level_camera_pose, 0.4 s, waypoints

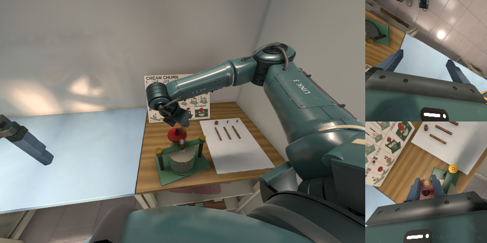R 4 343 387, 34 84 43, 78 1 -63, 28. L -323 209 108, 0 100 0, -91 0 -42, 110. Base. Camera 1410, 0 66 75, 100 0 0
R501586347534584543578501437028 L419552277500600500409500458110 B500500500

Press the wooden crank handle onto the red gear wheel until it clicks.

R501584346510599513578500437028
